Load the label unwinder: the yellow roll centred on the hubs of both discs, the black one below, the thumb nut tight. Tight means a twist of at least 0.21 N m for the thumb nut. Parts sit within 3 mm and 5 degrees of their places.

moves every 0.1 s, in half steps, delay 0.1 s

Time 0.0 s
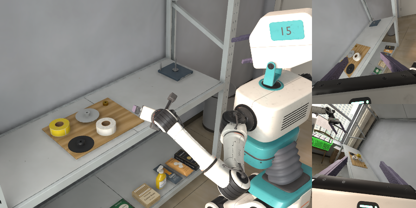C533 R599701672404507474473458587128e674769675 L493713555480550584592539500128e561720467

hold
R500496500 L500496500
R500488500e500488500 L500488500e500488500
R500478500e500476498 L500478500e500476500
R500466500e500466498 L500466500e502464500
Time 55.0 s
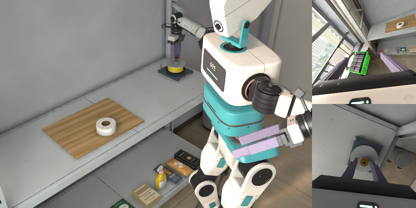C533 R528763772500600500555500584042e570700709 L555668451414550511533539586128e662675484

hold
hold
R498500498498524500500
R498500498498568500494
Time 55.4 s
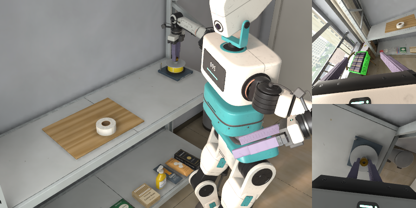C533 R529763772500600500557500582030e570700709 L555668451414550511533539586128e662675484

R498500498500598500500e491518493
R498500498500606502500
R498500498500606502500
R498500498500606500500
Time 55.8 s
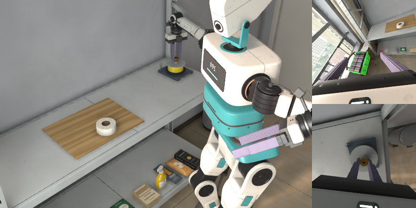C533 R529763772500600500597500525030e568703708 L555668451414550511533539586128e662675484

R498500498500606502500e487518494
R498500498500606502500e493512495
R498500498500608500500
R498500498500608502500e500500502
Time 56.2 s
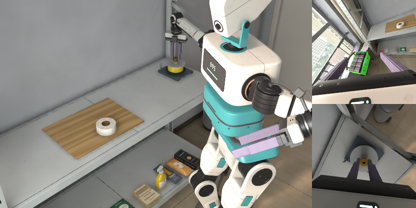C533 R529763772500600500585500448030e566706708 L555668451414550511533539586128e662675484

R498500498500606502500
R498500498500606500500e502500500
R498500498500606502500
R498500498500606502500e502500500
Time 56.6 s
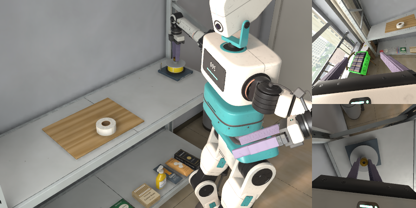C533 R529763772501600500520500402030e566706708 L555668451414550511533539586128e662675484

R498500498500606500500
R498500498500606500500
R498500498500582500500
R498500498500540500500
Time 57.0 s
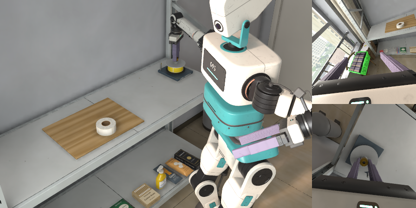C533 R529764772500600500445500416030e565707707 L555668451414550511533539586128e662675484

hold
hold
R498500498500498500513
hold
hold
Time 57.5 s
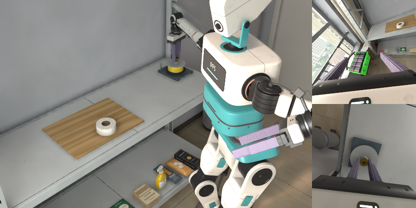C533 R529764772500600500437500422030e565707707 L555668451414550511533539586128e662675484

hold
hold
R500502502500500500500
R500500502500492500500
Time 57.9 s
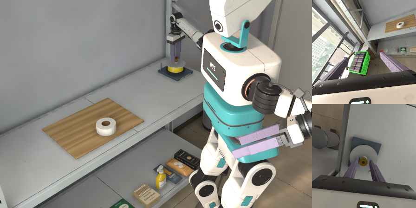C533 R528764772500600500437500422043e565707707 L555668451414550511533539586128e662675484

R500500500500454500500
R500500500500414500500
R500500500500396500500
R500500500500392500500
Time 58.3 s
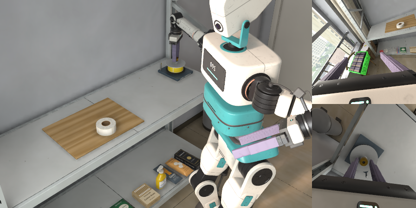C533 R528764772500600500487500401043e567704708 L555668451414550511533539586128e662675484

R500500500500392500500
R500500500500392502500
R500498500500392502500
R502500500500394500500
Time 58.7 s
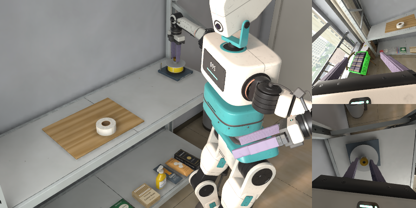C533 R528764772500600500564500423043e570701709 L555668451414550511533539586128e662675484

R500500500500394500500e505490503
R500500500500392500500
R498500500500392500500e504492501
R500500500500392500500e500502500
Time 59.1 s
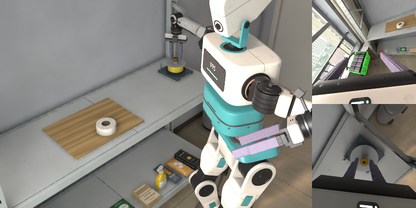C533 R528764772500600500600500494043e571698710 L555668451414550511533539586128e662675484

R500500502500392500500
R500500500500392500500e500502498
R500498500500392500500e497506496
R500500500500392500500
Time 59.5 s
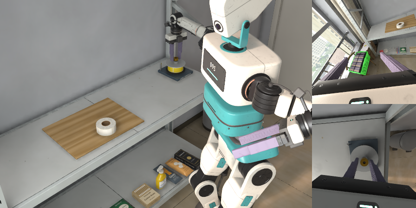C533 R528764772500600500572500569043e571699710 L555668451414550511533539586128e662675484

R500500500500392500500e500502500
R500500500500394500500
R500500500500394500500e502496502
R500500500500392500500e498504498
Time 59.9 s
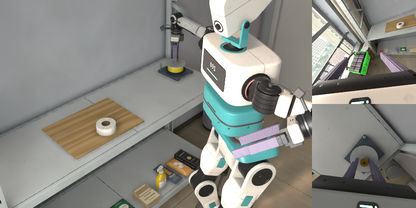C533 R528764772500600500499500600043e571698710 L555668451414550511533539586128e662675484

R500500500500392500500
R500500500500392500500e500496502
R500500500500392500500e496504501
R500500500500392500500
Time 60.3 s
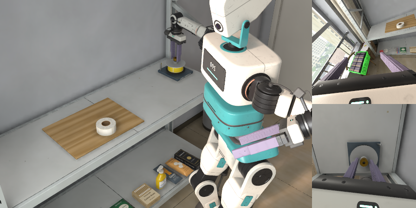C533 R528764772500600500426500567043e571699710 L555668451414550511533539586128e662675484

R502500500500392498500e498500500
R500500500500392498500e494504499
R498500500500392500500
R500500500500400500500
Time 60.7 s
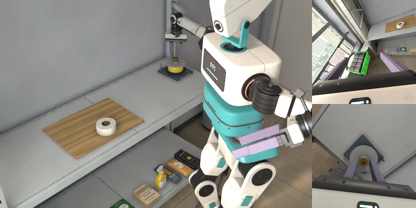C533 R528764772500600500400500491043e571698710 L555668451414550511533539586128e662675484

R500500500500438500500
R500500500
hold
hold
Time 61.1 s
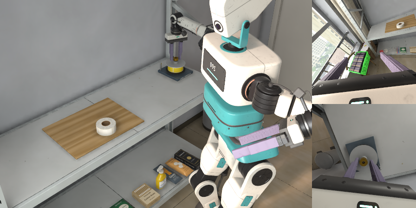C533 R528764772500600500407500464043e572697710 L555668451414550511533539586128e662675484

R500500500500500500483
hold
hold
hold
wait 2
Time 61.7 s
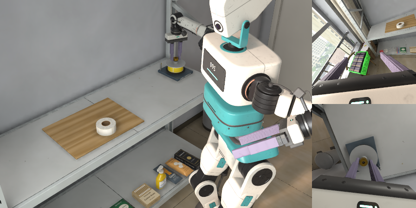C533 R529764772500600500407500464030e572697710 L555668451414550511533539586128e662675484

R498500498500508500500
R498500498500546500494e493512497
R498500498500586500500
R498500498500604500500
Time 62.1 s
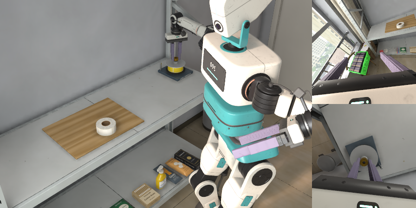C533 R529764772500600500401500487030e571699710 L555668451414550511533539586128e662675484

R498500498500608502500
R498500498500608502500e491520495
R498500498500608500500
R498500498500608502500
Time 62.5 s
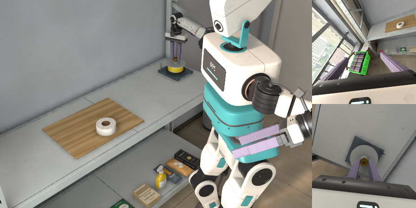C533 R529764772501600500422500563030e569702709 L555668451414550511533539586128e662675484

R498500498500610502500
R498500498500610502500e487520494
R498500498500608502500
R498500498500608502500
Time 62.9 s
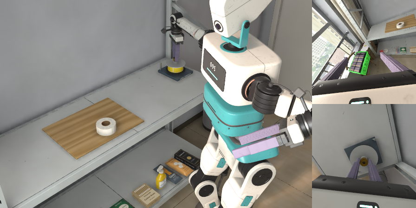C533 R529764772501600500493500600030e567705708 L555668451414550511533539586128e662675484

R498500498500608502500e498506498
R498500498500608502500e504500499
R498500498500610500500
R498500498500610500500e502502498
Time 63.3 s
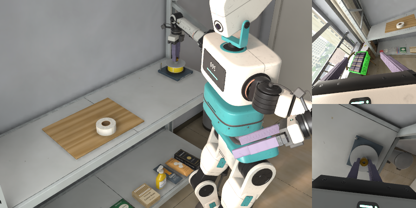C533 R529764772500600500568500574030e566705708 L555668451414550511533539586128e662675484

R498500498500608500500
R498500498500608500500e504498499
R498500498500608500500
R498500498500608500500e504500497
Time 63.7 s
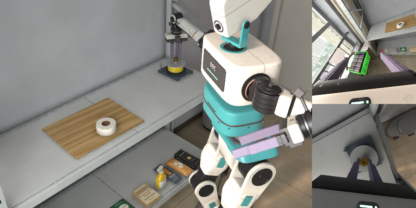C533 R529764772500600500600500501030e566705708 L555668451414550511533539586128e662675484

R498500498500610500500
R498500498500610500500e500504498
R498500498500608500500e502500500
R498500498500608500500
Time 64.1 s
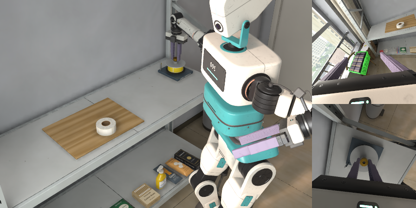C533 R529764772500600500569500427030e566706708 L555668451414550511533539586128e662675484

R498500498500608500500e502500498
R498500498500608500500
R498500498500608500500e502498500
R498500498500610500500
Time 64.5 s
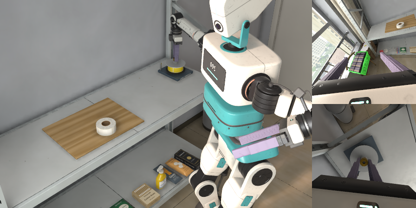C533 R529764772500600500494500400030e566706708 L555668451414550511533539586128e662675484

R498500498500602500500
R498500498500562500500
R498500498500522500500
hold
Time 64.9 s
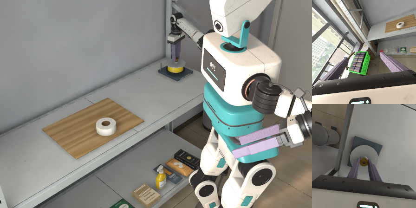C533 R529764772500600500440500420030e565707707 L555668451414550511533539586128e662675484

hold
R498500498500500500513
hold
hold
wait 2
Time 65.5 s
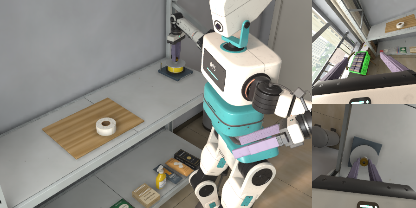C533 R528764772500600500439500420043e565707707 L555668451414550511533539586128e662675484

hold
R500500500500492500500
R500500500500454500500
R500500500500414500500
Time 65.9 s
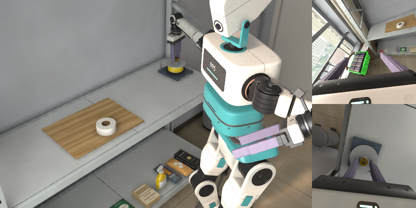C533 R528764772500600500445500416043e566706707 L555668451414550511533539586128e662675484

R500500500500396500500
R500500502500392500500
R500500500500392500500
R500500500500392500500e509490503
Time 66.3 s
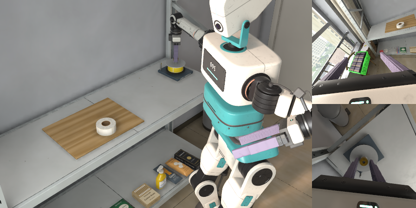C533 R528764772500600500520500402043e569702709 L555668451414550511533539586128e662675484

R500500500500392500500
R500500500500394500500
R500500500500394502500
R500500500500392500500
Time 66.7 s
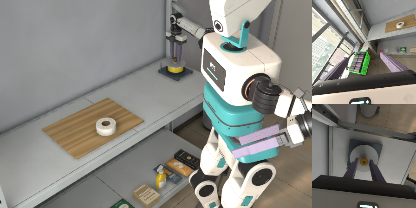C533 R528764772500600500585500448043e571699710 L555668451414550511533539586128e662675484

R500500500500392500500e504494501
R500498500500392500500e496506501
R500500500500392500500
R500500500500392500500e500496502
